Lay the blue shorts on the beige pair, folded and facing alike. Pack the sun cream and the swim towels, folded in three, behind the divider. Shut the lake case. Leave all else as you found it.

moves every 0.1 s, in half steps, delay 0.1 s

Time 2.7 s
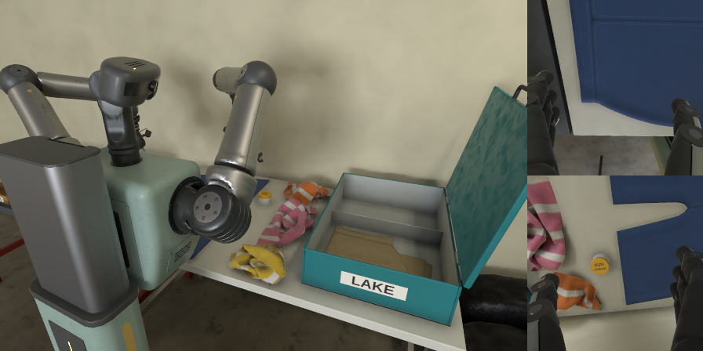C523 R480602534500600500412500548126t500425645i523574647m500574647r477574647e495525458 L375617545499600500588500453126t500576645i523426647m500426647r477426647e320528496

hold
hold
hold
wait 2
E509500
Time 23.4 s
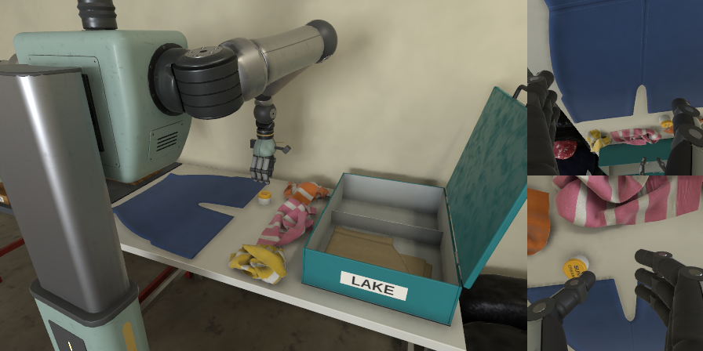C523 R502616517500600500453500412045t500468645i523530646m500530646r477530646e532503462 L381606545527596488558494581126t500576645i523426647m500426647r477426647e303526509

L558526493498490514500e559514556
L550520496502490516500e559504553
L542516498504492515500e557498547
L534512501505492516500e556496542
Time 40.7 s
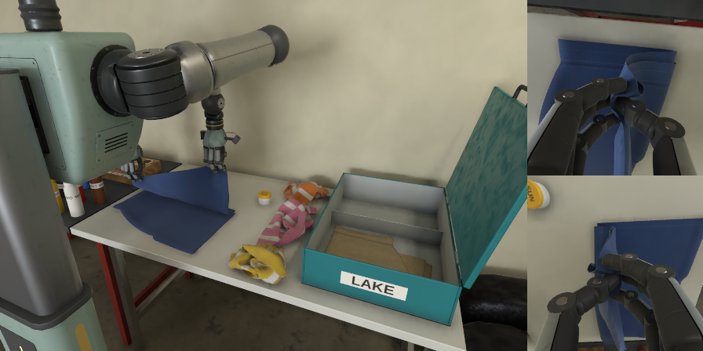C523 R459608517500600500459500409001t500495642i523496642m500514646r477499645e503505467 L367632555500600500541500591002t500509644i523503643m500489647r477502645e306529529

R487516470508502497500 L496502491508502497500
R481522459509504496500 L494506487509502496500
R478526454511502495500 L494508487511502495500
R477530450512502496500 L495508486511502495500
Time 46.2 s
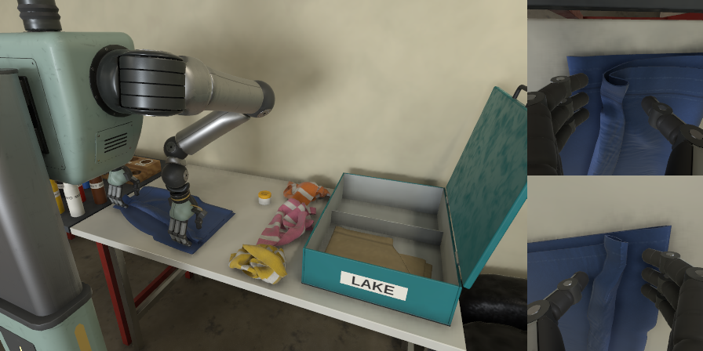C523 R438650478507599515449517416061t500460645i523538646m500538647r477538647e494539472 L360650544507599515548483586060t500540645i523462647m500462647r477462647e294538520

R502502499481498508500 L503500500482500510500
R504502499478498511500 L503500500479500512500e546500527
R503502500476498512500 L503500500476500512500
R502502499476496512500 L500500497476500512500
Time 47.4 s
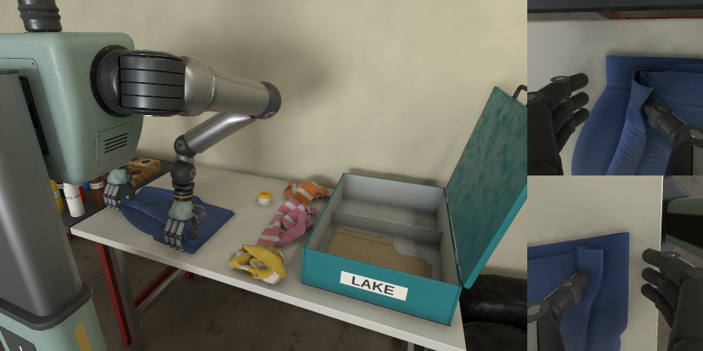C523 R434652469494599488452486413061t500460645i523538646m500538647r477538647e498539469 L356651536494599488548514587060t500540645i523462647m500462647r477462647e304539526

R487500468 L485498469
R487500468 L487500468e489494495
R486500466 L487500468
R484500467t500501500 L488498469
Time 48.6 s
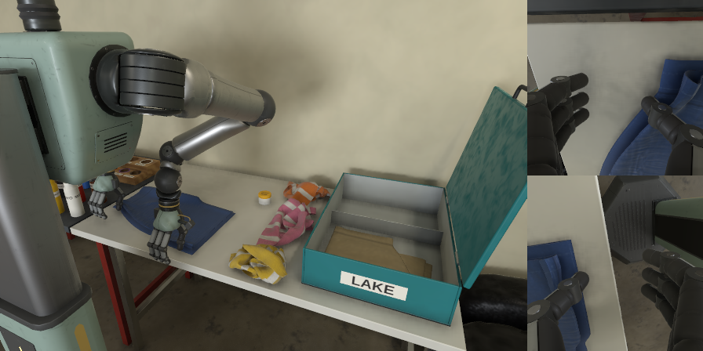C523 R427652455494599488452486413060t500460645i523538646m500538647r477538647e495544469 L349652522494599487548514587060t500540645i523462647m500462647r477462647e295538521

R508482494503504498500t500502500i500498500m500498500r500498500 L505486497504492499500t500498500i500502500m500502500r500502500
R517460493505508497500t500505500i500495500m500495500r500495500 L507472495508482497500t500495500i500505500m500505500r500505500
R523444491509510496500 L507460495509476496500t500495500
R529436489511512495500t500505500i500495500m500495500r500495500 L507456495510470498500t500495500i500505500m500505500r500505500
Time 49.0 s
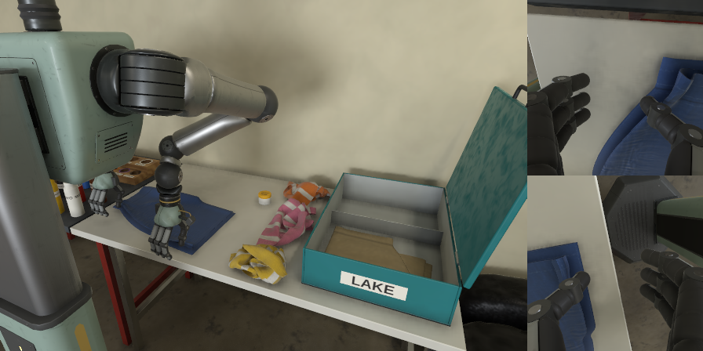C523 R429646455495599491448489415056t500463645i523536647m500536647r477535647e496542469 L350648522496599491540510591055t500537645i523465647m500465647r477464647e293537520

R535434487511514495500t500502500i500499500m500499500r500499500e520446498 L510454498512468496500t500495500i500505500m500505500r500506500
R539440490510514493500t500510498i500495499m500495499r500495499 L512460504510468498500t500498500i500501500m500501500r500502500
R542448490507516495500t500503500i500497500m500497500r500498500 L512468511509466499500t500490498i500505499m500505499r500506499
R542460490503518498500t500506499i500497500m500496500r500496500 L513478515506466498500t500497500i500502500m500502500r500502500
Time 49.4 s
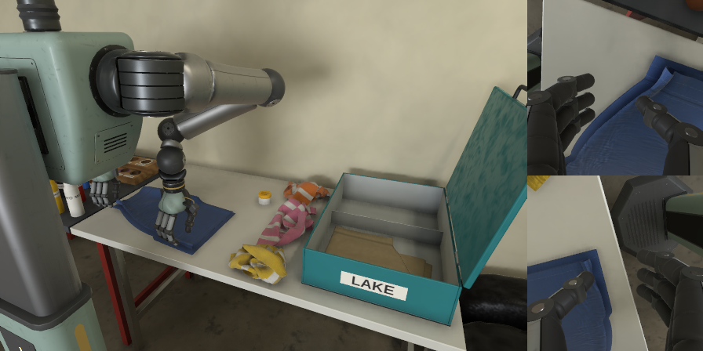C523 R437632453499600499439499421045t500469644i523531646m500532646r477531646e501531469 L353639523499600498517502599047t500533645i523469647m500469647r477469647e289533518

R544468489502518499500t500498500i500500501m500500501r500500501 L513484518502466499500t500493499i500504500m500504500r500505499
R544474489502518499500 L512488521500466500500t500502500i500501500m500500501r500499500
R538482491499516498500t500498501m500501500r500501500 L510494518500472500500r500499500
R528488490500512500500e534498461 L509496516500478500500i500499500m500499500
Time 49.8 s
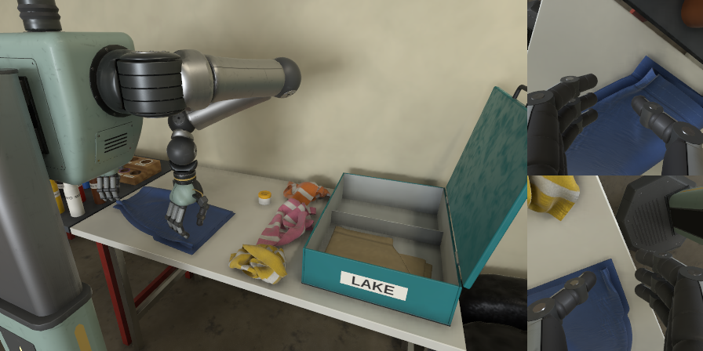C523 R446626451500600500429500430044t500469644i523531647m500531647r477530647e510524461 L355636527500600500491500600039t500529644i523472647m500471647r477472647e290533519

R514492495501508502500e547566435 L508498514500482500500
R524494496500508500500e551610406 L509498516500480500500
R528498495499508498500e528578429 L511496522500474500500
Re507524475 L512496524500472500500
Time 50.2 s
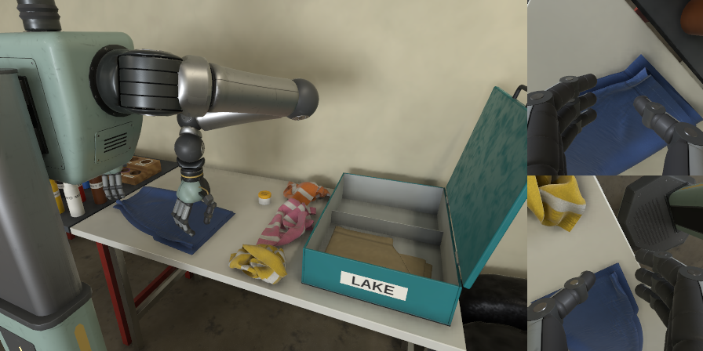C523 R451624450499600500424499435045t500468645i523531647m500531647r477531647e520535447 L357636531500600500475500597042t500531644i523471647m500471647r477471647e292533520

L506498515500482500500
hold
hold
R499498496
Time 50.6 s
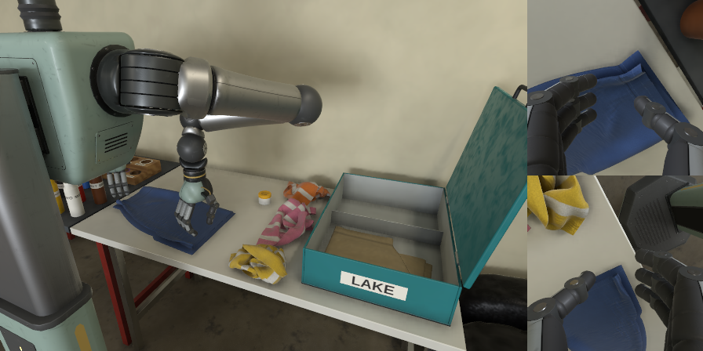C523 R451624450499600500423499436045t500468645i523531647m500531647r477531647e521538444 L358636534500600500465500593042t500531644i523471647m500471647r477471647e294533521

hold
hold
R511498502 L502500503500494500500
R526494506499504498500e519470482 L504502512500486500500
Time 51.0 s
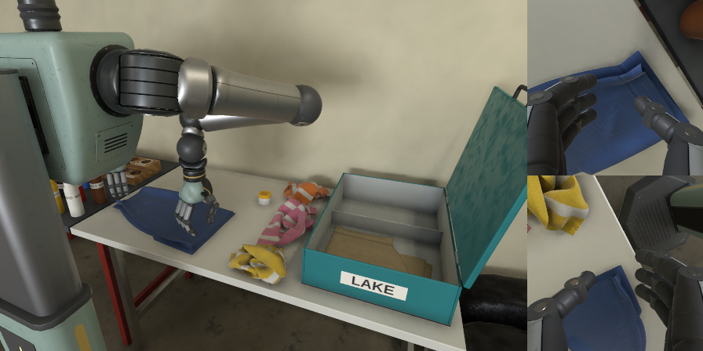C523 R452624450499600500424499436045t500468645i523531647m500531647r477531647e521538444 L358636534500600500464500593042t500531644i523471647m500471647r477471647e293533521

R542492512499508498500e529446472 L507502520500480500500
R553490516502510499500e534432461 L510504525501474502500
R561488518500510500500e532434451 L511504526501470502500
R564488518500510500500e529452440 L511504529500468500500e518500512
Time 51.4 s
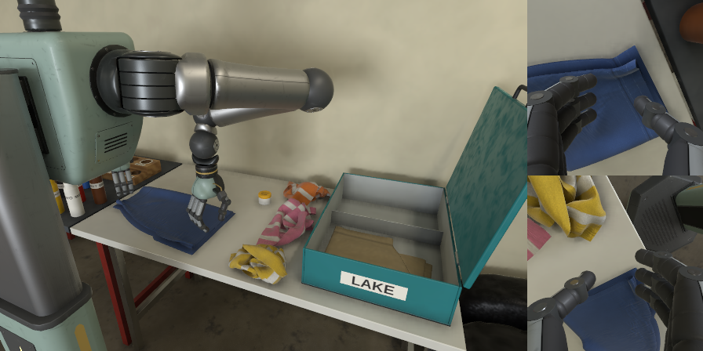C523 R461622453500600500420500440045t500468645i523531647m500531647r477531647e526528438 L360637540500600500449500586042t500531644i523471647m500471647r477471647e296534523

R564488518500510500500 L509506530502468499500e520502511
R563488520500510500500 L510504532502468499500e520502511
R563488520500512500500 L511504529500468500500
R564488518500512497500 L511506529500468500500
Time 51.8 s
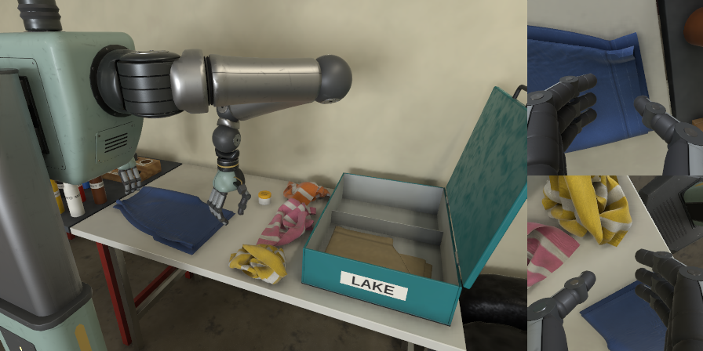C523 R475620458500600500415499447045t500468645i523531647m500531647r477531647e532520425 L362638547500600500429500571042t500531644i523471647m500471647r477471647e300534525

R565488516500510497500 L510510528500468500500
R564490514500510500500 L506512525502468499500
R569490511500510500500 L505516518502476499500
R578490506499510498500 L504524512500486500500
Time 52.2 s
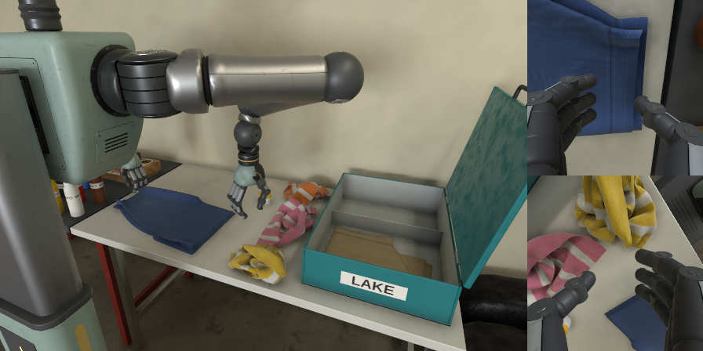C523 R490618462500600500411500454045t500468645i523531647m500531647r477531647e534518414 L364641553500600500414500552042t500531644i523471647m500471647r477471647e304536527

R579492501499510498500 L502530506500494500500
R575494499502510499500 L498532501501496502500
R565494498502508499500 L497530500501496502500
R551496496500506500500 L500522500502496499500
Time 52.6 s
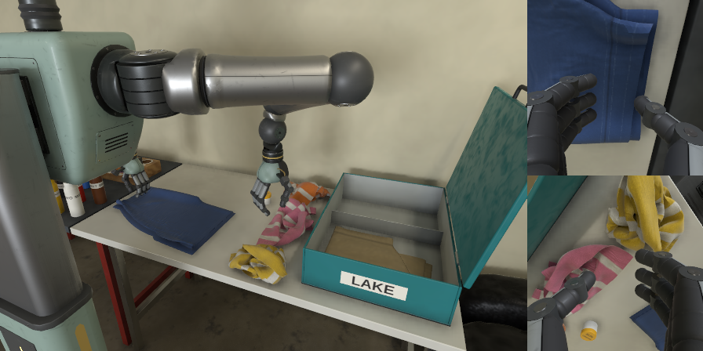C523 R507616463500600500408500461045t500468645i523531647m500531647r477531647e535518403 L364648555499600500412499547042t500531644i523471647m500471647r477471647e307540527

R532496497 L499514498
hold
R500498500 L499500498
hold
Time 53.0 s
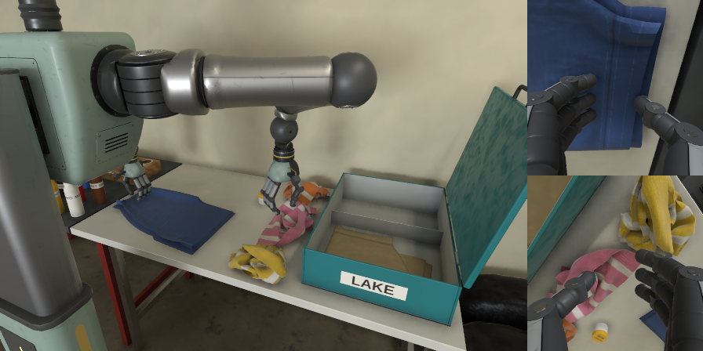C523 R513616463500600500407500462045t500468645i523531647m500531647r477531647e535518399 L364651555500600500411499546042t500531644i523471647m500471647r477471647e308542527

hold
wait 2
R496498498 L497498500
hold
L497498500
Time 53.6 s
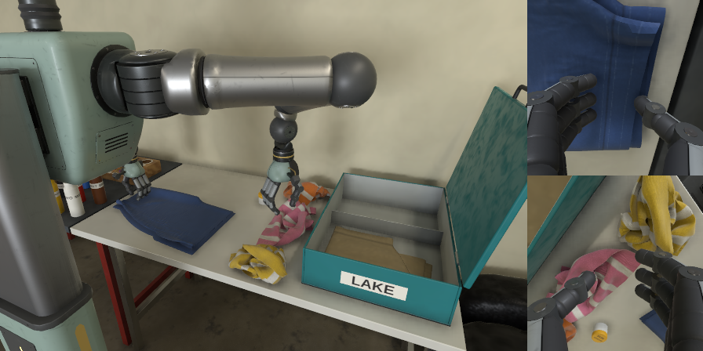C523 R512616463500600500407500462045t500468645i523531647m500531647r477531647e535518399 L364651555500600501411499546042t500531644i523471647m500471647r477471647e307542527

hold
hold
L500502497
L500508497
L500512497
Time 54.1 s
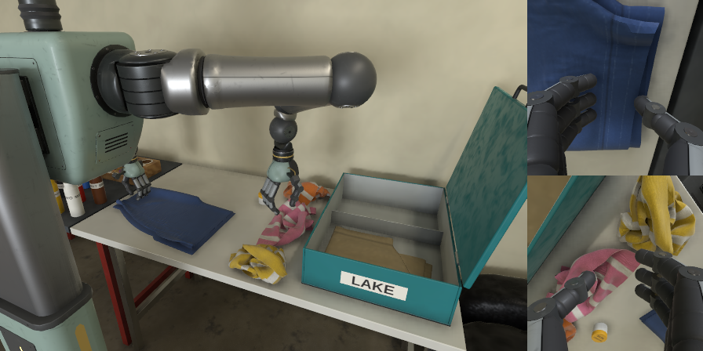C523 R512616463500600500407500462045t500468645i523531647m500531647r477531647e535518399 L364651555500600501411499546042t500531644i523471647m500471647r477471647e307542527

L500512497
L500512497
L500508497
L500504497
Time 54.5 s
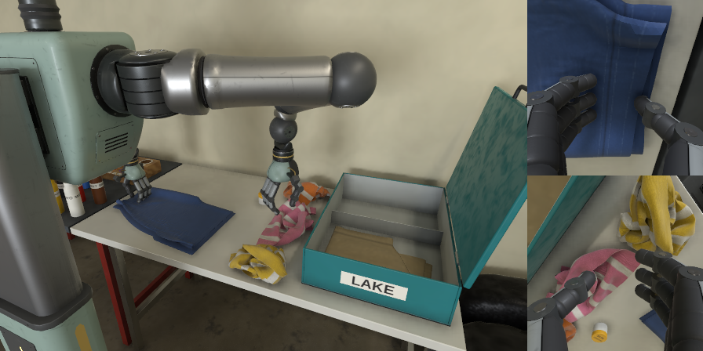C523 R512616463500600500407500462045t500468645i523531647m500531647r477531647e535518399 L364654555500600501411499545042t500531644i523471647m500471647r477471647e308543527

Lt500500501
hold
Lt500499501
Lr500499500
L500504497
L500506497
Li500498501
Lr500498501
hold
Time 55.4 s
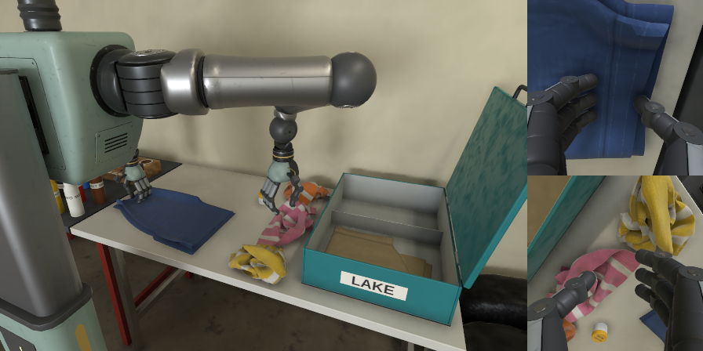C523 R512616463500600500407500462045t500468645i523531647m500531647r477531647e535518399 L365654555500600501411499545041t500531645i523472647m500471646r477472647e309543527

Lt500499500m500499501
Lt500497499i500501500m500501500r500501500
Lt500494499i500505500m500504500r500505500
Lm500505500
Lt500495500i500505500r500505500
Lt500496500i500505500m500504500r500505500
R497498500 Lt500496500m500505500r500505500
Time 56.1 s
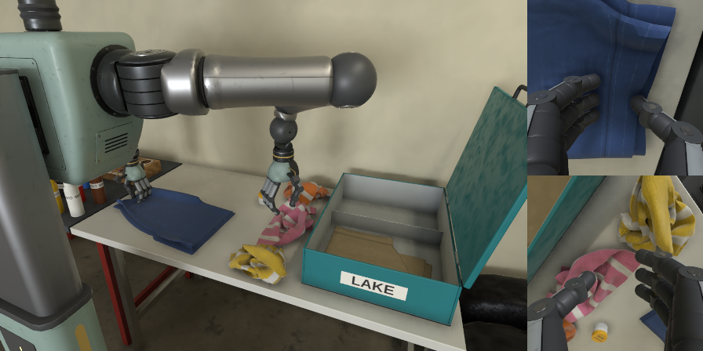C523 R513616463500600500407500462045t500468645i523531647m500531647r477531647e535518399 L365654554500600500411500546034t500527645i523475646m500475646r477475647e309544527

Lt500495500i500505500r500505500
Li500505500m500505500r500505500
Lt500495500i500505500m500505500r500505500
Lt500495500i500505500m500505500r500506500
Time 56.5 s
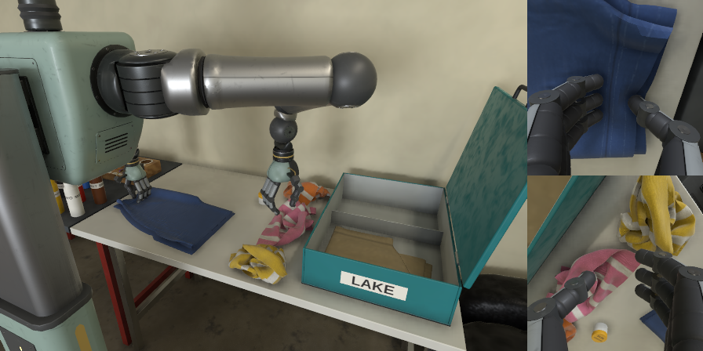C523 R512616463500600500407500462045t500468645i523531647m500531647r477531647e535518399 L365654554500600500411500546027t500524645i523479647m500479647r477479647e309544527

Lt500495500i500505500m500505500r500506500
Lt500495500i500506500m500505500r500506500
Lt500494500i500506500m500505500r500507500
Lt500494500i500506500m500506500r500507499
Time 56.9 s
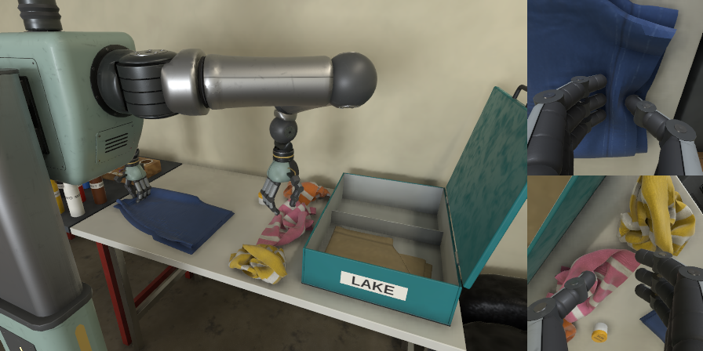C523 R512616463500600500407500462045t500468645i523531647m500531647r477531647e535518399 L365654554500600501411500546020t500521645i523482647m500483647r477483647e309544527

Lt500494500i500506500m500506500r500508499
Lt500494500i500507500m500506500r500508499
Lt500498499i500507499m500507499r500507499
Lt500499499i500508499m500507499r500507499
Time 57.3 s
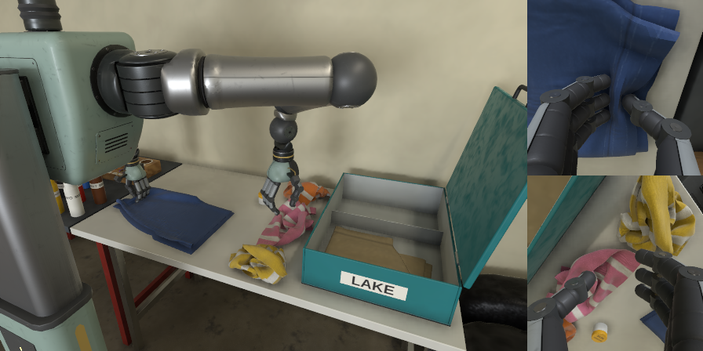C523 R512616463500600500407500462045t500468645i523531647m500531647r477531647e535518399 L365654555500600501411500545012t500517646i523487648m500487647r477489647e309543527

Li500508499m500507499r500506499
Lm500507499r500506499
Li500507499m500507499r500506499
Li500507499m500507499
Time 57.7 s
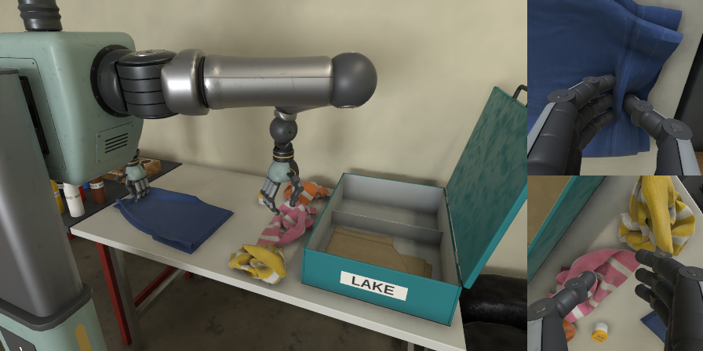C523 R512616463500600500407500462045t500468645i523531647m500531647r477531647e535518399 L365654554500600501411500545008t500518646i523492648m500492647r477495647e309543527

Li500507499m500507499
Lt500490496i500506497m500506497r500504498
Lt500481492i500509495m500510495r500509496
Lt500474488i500512493m500513493r500512494
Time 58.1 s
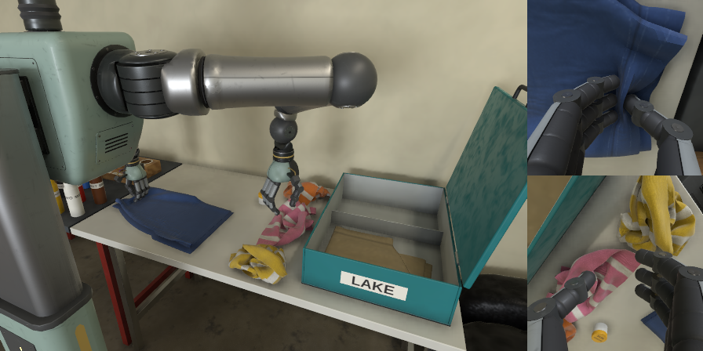C523 R512616463500600500407500462045t500468645i523531647m500531647r477531647e535518399 L365654554500600501411500545005t500518645i523497647m500495648r477498647e309543527

Lt500478489i500510495
hold
hold
hold
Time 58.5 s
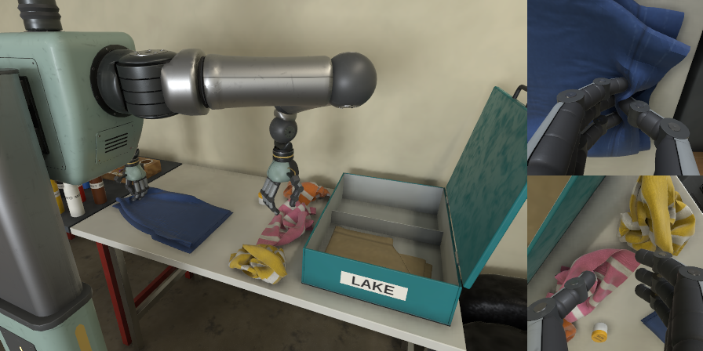C523 R512616463500600500407500462045t500468645i523531647m500531647r477531647e535518399 L365654555500600501411500546001t500513644i523505643m500494647r477503644e309544527

hold
L499490496i500503499
L503472493
L509454491
L515442490
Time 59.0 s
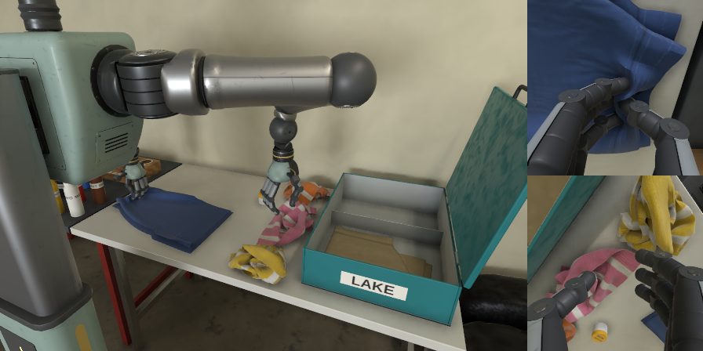C523 R512616463500600500407500462045t500468645i523531647m500531647r477531647e535518399 L366651554500600501411500546001t500512644i523506643m500493647r477504644e308542527

L521438488t500481490m500516493e508472511
Re501494504 L527440483
L533444481i500502499
L537450479
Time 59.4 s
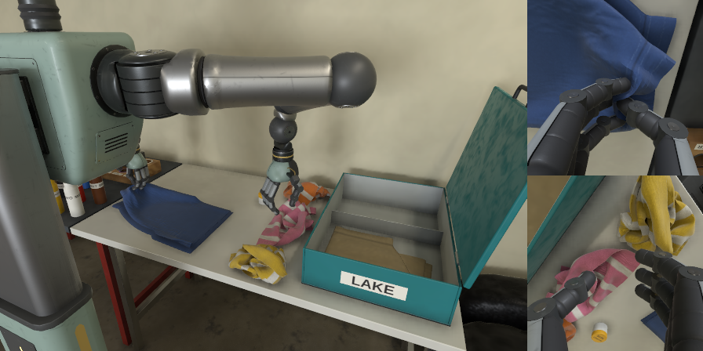C523 R512616463500600500407500462045t500468645i523531647m500531647r477531647e535517399 L370639551500600501411499546001t500511643i523507642m500492648r477508642e308537528

L537452479e527470518
L535456480e531462520
L528464485e528466515
L521472488t500482491e522468511
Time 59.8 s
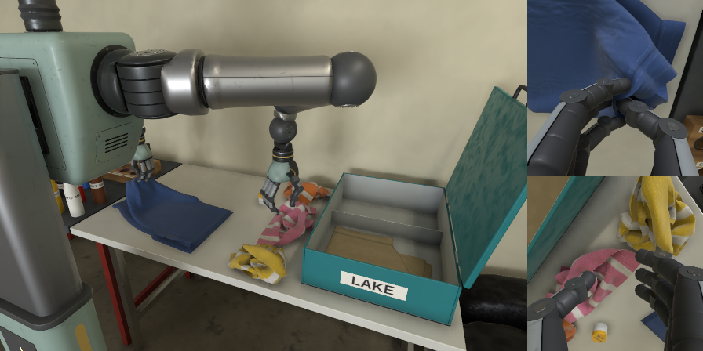C523 R512616463500600500407500462045t500468645i523531647m500531647r477531647e535518399 L378628547500600501411499545001t500510643i523507642m500491648r477509641e313530532

L510484493e515480507
Lm500519492
Li500502499
hold
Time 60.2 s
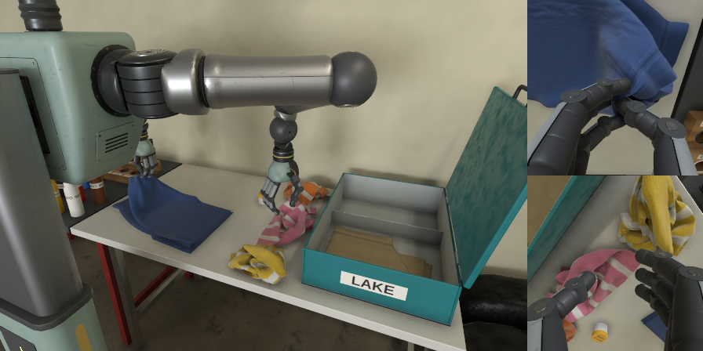C523 R512616463500600500407500462045t500468645i523531647m500531647r477531647e535517399 L381625546500600501411499545001t500509643i523507642m500490648r477509641e316526533

Lr500502500
hold
Lt500484491
Li500502499
hold
L491506501m500521491
L480516507
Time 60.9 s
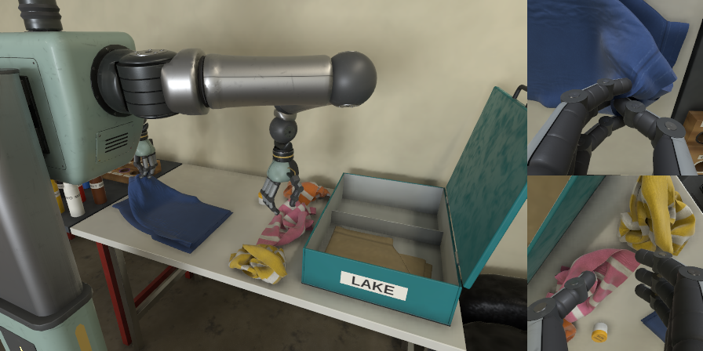C523 R512616463500600500407500462045t500468645i523531647m500531647r477531647e535517399 L381625546500600500411499545000t500508643i523508642m500490649r477510642e316526533

L469526512
L461536518r500501499
L458542520
L453544521
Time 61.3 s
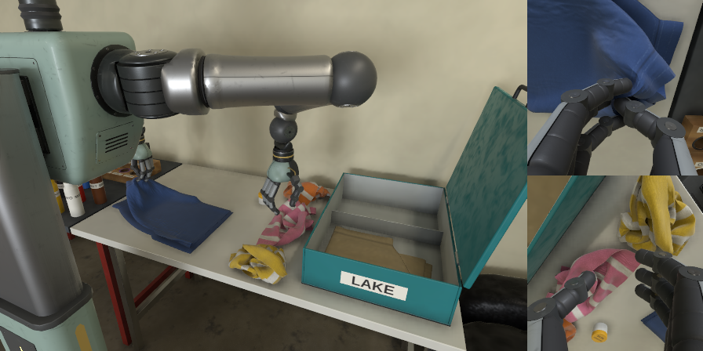C523 R512616463500600500407500462045t500468645i523531647m500531647r477531647e535517399 L376631549500600500411500545000t500507642i523508642m500490649r477510642e312528532

L458546520
L463552516500500497500
L471554511498500494500
L481554508497500492500
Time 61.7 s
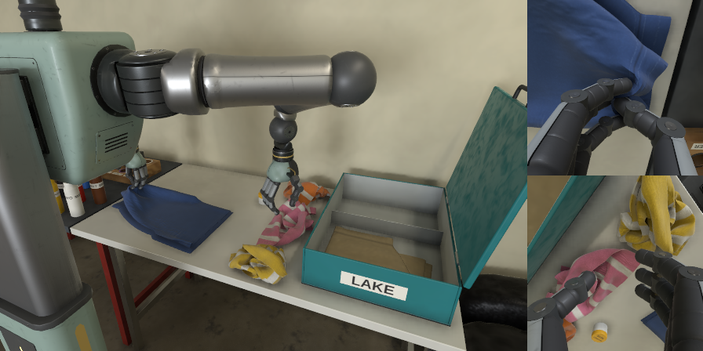C523 R512616463500600500407500462045t500468645i523531647m500531647r477531647e535517399 L367642553500600500411500546000t500507642i523508642m500490649r477510641e308533529

L487550506498500494500e507516500
L491540501497500495500e507514500
L494526502
hold
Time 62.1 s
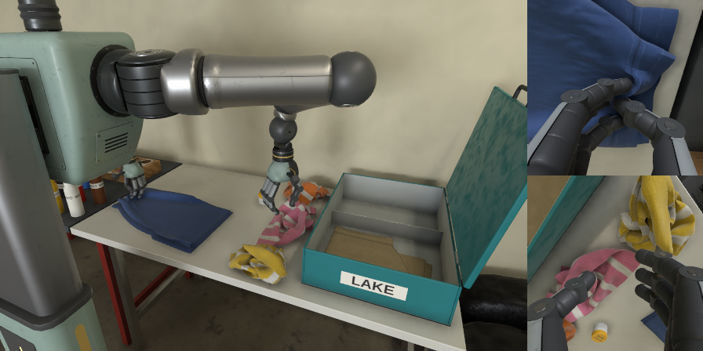C523 R512616463500600500407500462045t500468645i523531647m500531647r477531647e535517399 L364652555505600497411506546000t500507642i523508642m500489649r477510641e308537528

L496504498502500499500
L496506498
hold
Lt500488493i500498500m500517492r500497501
